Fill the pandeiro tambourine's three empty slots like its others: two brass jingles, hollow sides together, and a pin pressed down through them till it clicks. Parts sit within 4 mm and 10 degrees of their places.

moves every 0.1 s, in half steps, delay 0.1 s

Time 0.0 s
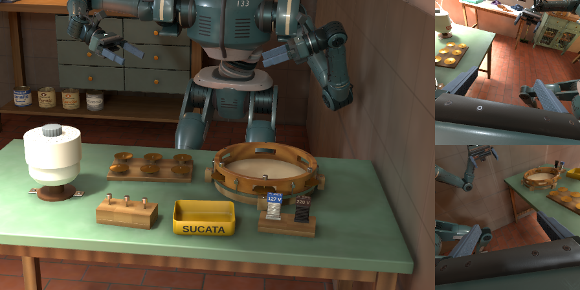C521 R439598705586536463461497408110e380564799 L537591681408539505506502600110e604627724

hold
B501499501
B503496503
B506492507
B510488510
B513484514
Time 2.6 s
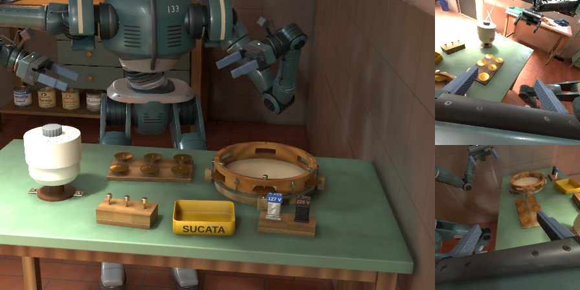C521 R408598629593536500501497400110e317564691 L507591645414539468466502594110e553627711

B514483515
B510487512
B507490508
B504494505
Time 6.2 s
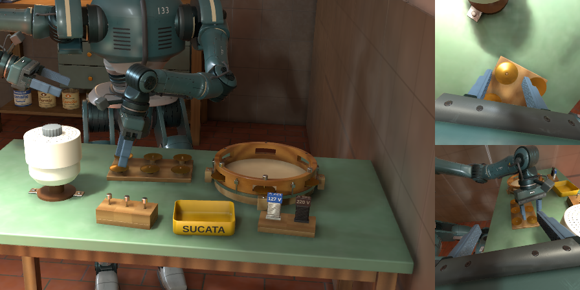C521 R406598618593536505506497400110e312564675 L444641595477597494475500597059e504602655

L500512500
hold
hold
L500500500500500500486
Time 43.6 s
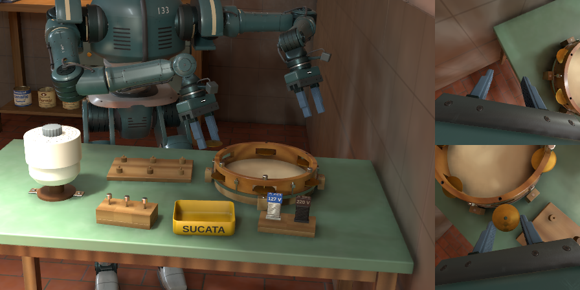C521 R500633615534591475442500419048e407596624 L574622650534588467431500428055e573571741

R508534496
R521524488500498500500
R528512484
R529504482
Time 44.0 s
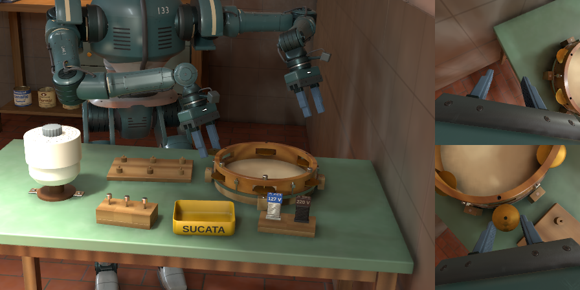C521 R502639614535591476443500418048e408598626 L574622650534588467431500428055e573571741

R524500485
R519498487
hold
hold
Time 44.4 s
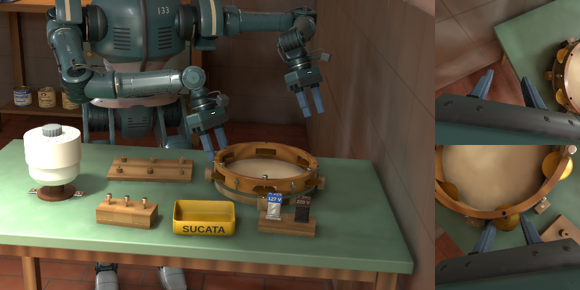C521 R507640611535591476443500418048e413597627 L575622650534588467431500428055e573571741

R500500500
hold
hold
R500504500
R501508498
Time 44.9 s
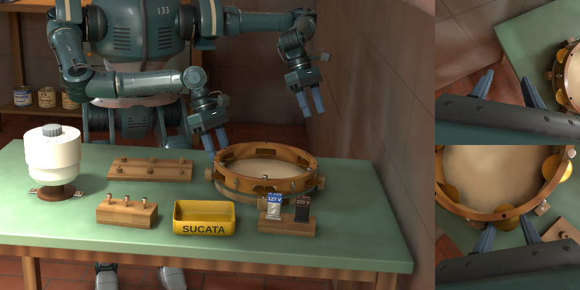C521 R508640611535591476443500418048e414597627 L575622650534588467431500428055e573571741

hold
R500502500500500500510
R500502500500500500508
hold
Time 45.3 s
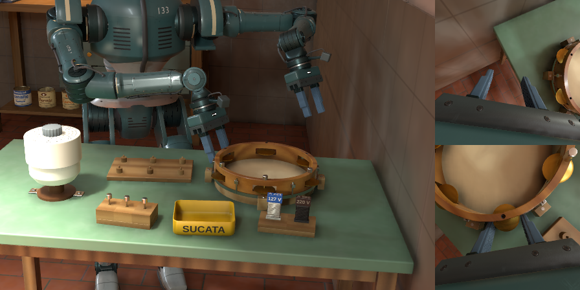C521 R508641610535591476444500417056e413597627 L574622650534588467431500428055e573571741

hold
R500500500
R492500506
R486500512
R482500511
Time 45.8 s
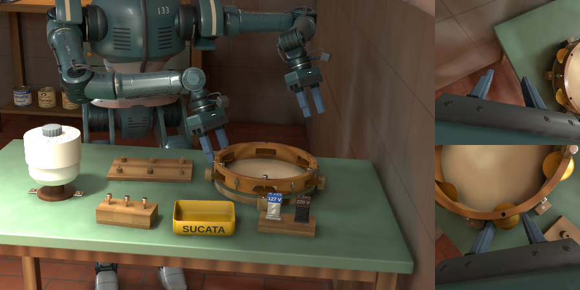C521 R507641611535590476444500417056e413598627 L575622650534588467431500428055e573571741

R484500510
R492500506
hold
hold
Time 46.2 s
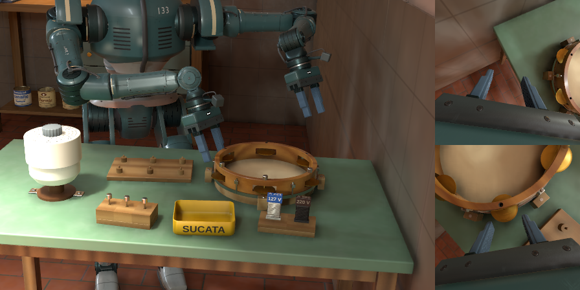C521 R504641613535591476444500417056e410599626 L575622650534588467431500428055e573571741

R500500500500500500478
hold
hold
hold
hold
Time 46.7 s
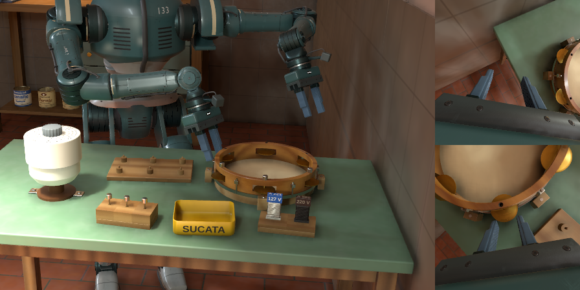C521 R504641613535591476444500417034e410599626 L575622650534588467431500428055e573571741

hold
R503500499
R506500496
R506500496
hold
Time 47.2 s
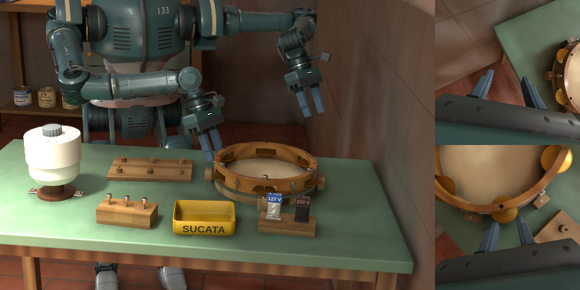C521 R505641612535591476444500417034e410598626 L575622650534588467431500428055e573571741

R503500499
hold
hold
hold
R491486508 L485498495500504500500
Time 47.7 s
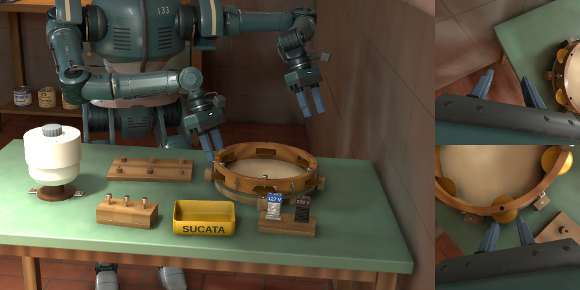C521 R505641612535591476444500417034e411598627 L575622650534588467431500428055e573571741

R481470513500500500521 L465494491500510500500
R472446510 L442490485500516500500
R461434504500502500500 L426488481500522500500
R435444498499502497500 L413488476500524500500
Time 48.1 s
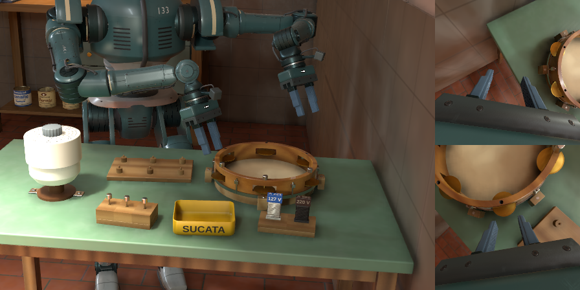C521 R502635614535590476444500417046e408596625 L568621648532588465426500433055e573573739

R409466494497502497500 L409488475500524500500
R396480490497504495500 L411488476500524500500
R394486491497504495500 L423488479500522500500
R390488490497504495500 L442490484500518500500e494524454
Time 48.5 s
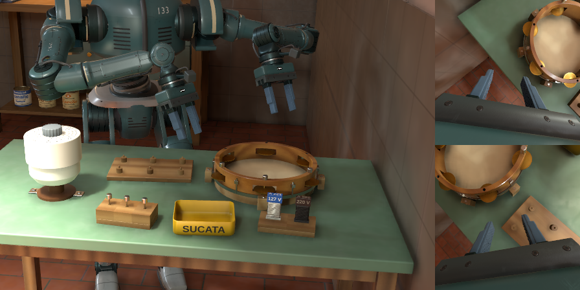C521 R487626613537589474442499418055e391594621 L551618644526588461416500445055e573584728

R392486490497504497500 L463494490500510500500
R392486490497504497500 L480498496500506500500
R394488491497504495500
R390486488496504494500
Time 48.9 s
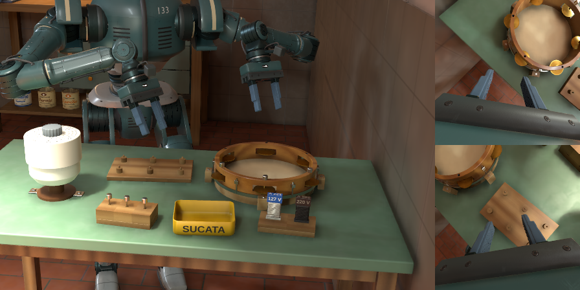C521 R462623611539587470440500420055e367594624 L540617640521588458411500455055e572588721

R392486490
R392486490497502497500
R394486491497504495500
R400486491497504495500
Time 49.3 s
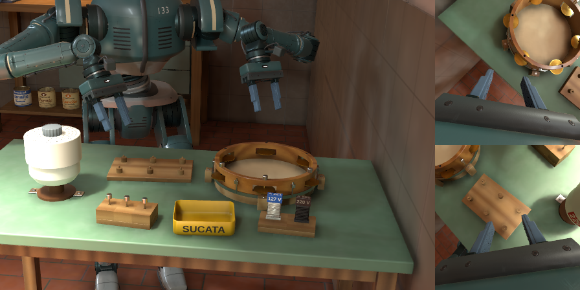C521 R439619608542584467438500422055e343591634 L540617640521588458411500455055e573588721

R412488493497502497500
R430490494497502497500
R449492494
R472496497
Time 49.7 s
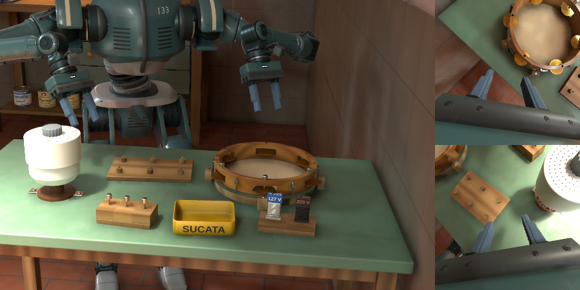C521 R420617606544582464436500423055e325583649 L540617640521588458411500455055e573588721

hold
hold
hold
hold
B500500501
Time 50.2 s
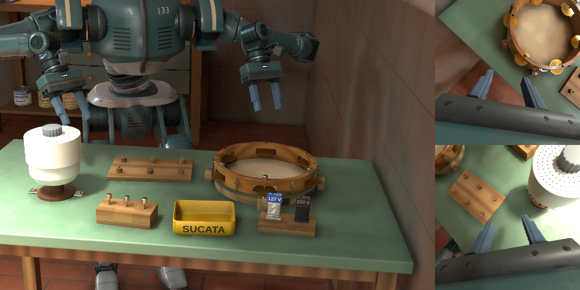C521 R416616606544582463436500423055e323581652 L540617640521588458411500455055e573588721

B501503508
B504507521
B507513537
B510518551
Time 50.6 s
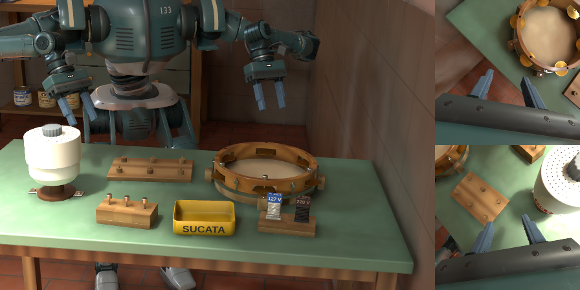C521 R423616605545582465439500421055e326581649 L545617644523588459412500452055e574588724

B512522562
B513524569
B513525572
L500500500 B513525572
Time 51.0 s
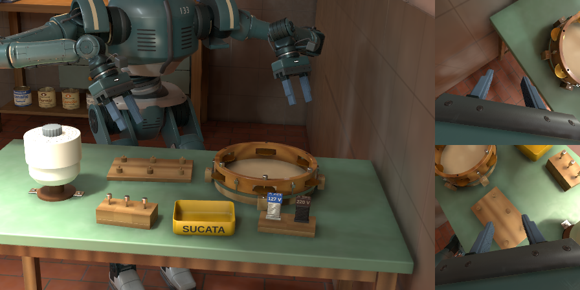C521 R456616602551582474455500411055e350581629 L568617663530588464423500436055e581588745

B513524570
B511521563
B509517552
B507513540
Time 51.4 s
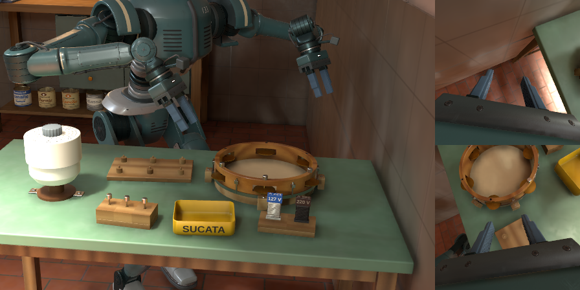C521 R490616606555582485473500404055e382581611 L588617688536588470437500422055e585588772

B505509525
hold
R498500499
hold
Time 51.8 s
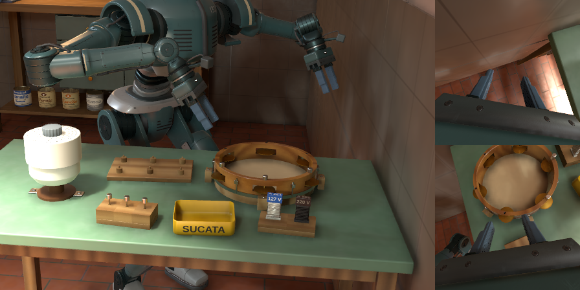C521 R501616608556582488479500402055e396581605 L594617697538588473442500419055e585588783

hold
hold
hold
R494502487504508501473
R486504472505516504500
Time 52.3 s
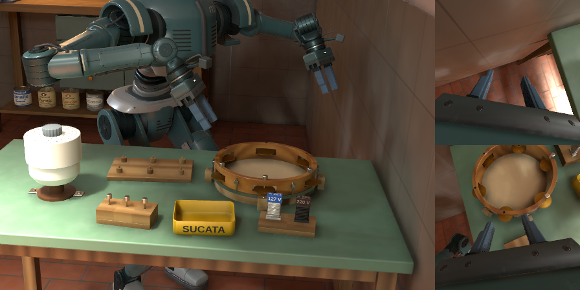C521 R500616608556582488479500402055e395581606 L593617696538588473442500419055e585588782

R482504465507520504500
R483504463509522505500
R477506455511528506500
R473508447511532506500
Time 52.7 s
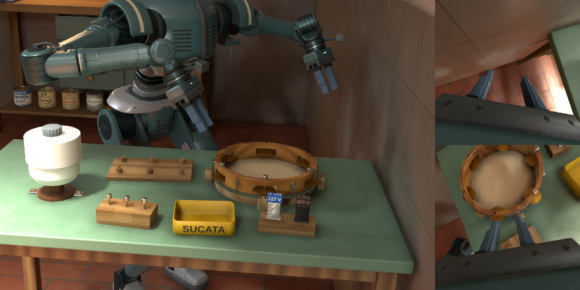C521 R497617602551584485466504406028e394581606 L593617696538588473442500419055e585588782

R470508444512534508500
R470508442514536509500
R472508443512536508500
R472508445512536508500
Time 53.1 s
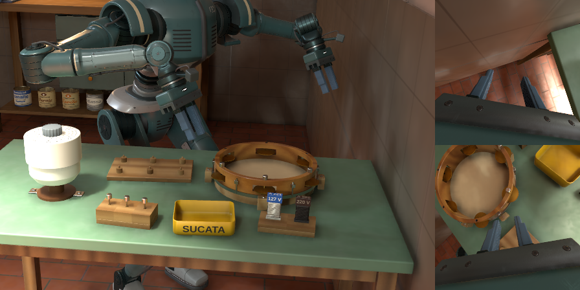C521 R492619591544588482447509416028e394580606 L593617696538588473442500419055e585588782

R471508447512534508500
R471508447513534506500
R471508447513534506500
R472506445512534508500
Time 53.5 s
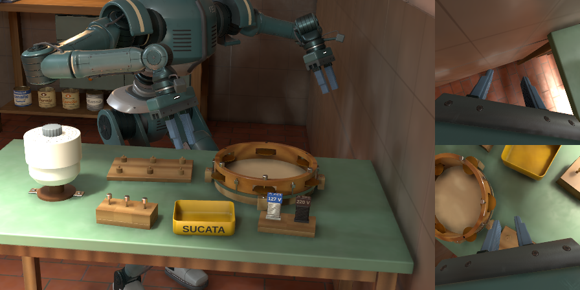C521 R486621579533592481426513433028e395580606 L593617696538588473442500419055e585588782

R471508447512534508500
R471508447512536508500
R471508447512536508500
R471508447512534508500
